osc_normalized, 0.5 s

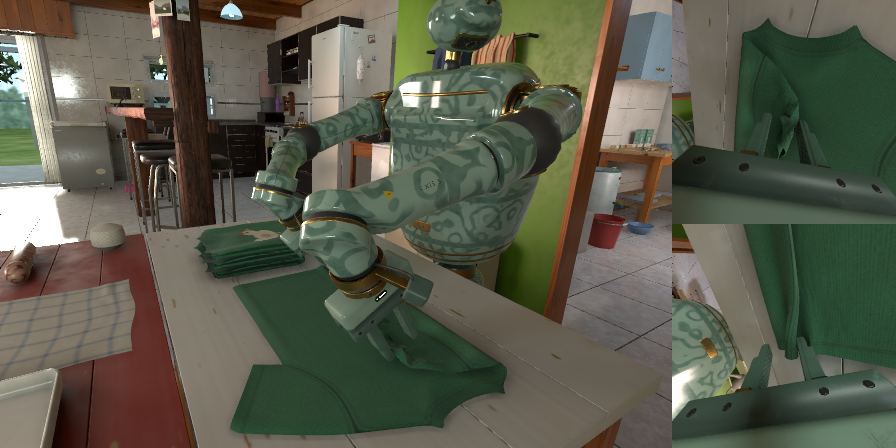R 441 12 33, -64 6 -77, 76 -6 -64, 35. L 544 321 34, -50 3 -87, 87 -6 -50, 35. Base. Camera 876 643 338, -55 -79 -29, -82 57 2

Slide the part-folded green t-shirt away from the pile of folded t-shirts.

[0.216, -0.023, 0.007, -0.002, -0.214, 0.051, 0.36, 0.160, -0.021, 0.003, 0.005, -0.189, 0.053, 0.36, 0.000, 0.000, 0.000]
